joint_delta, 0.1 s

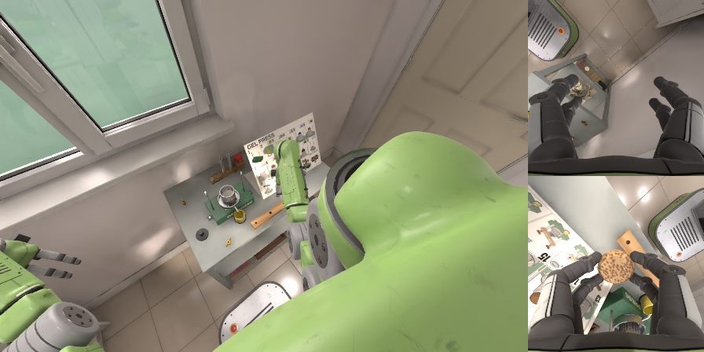R joints 31 -18 57 64 134 128 -37, 414 -400 112, 0 -1 -100, -77 64 -1, 38, tips 19 -27 147, 18 27 146, -18 28 146, -18 -28 146. L joints 20 16 55 45 115 153 -39, 558 374 258, 0 0 -100, 69 73 0, 107, tips 18 62 147, 18 -61 147, -18 -62 147, -18 62 146. Torso joints 773. Base. Camera 92 -44 851, 47 -36 -81, -61 -79 0

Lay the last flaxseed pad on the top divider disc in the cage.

R426472547519455573526485t500507498i500490497m500489497r500511497 L500500500500500500500501t500501500i500500500m500500500r500500500 B500500500
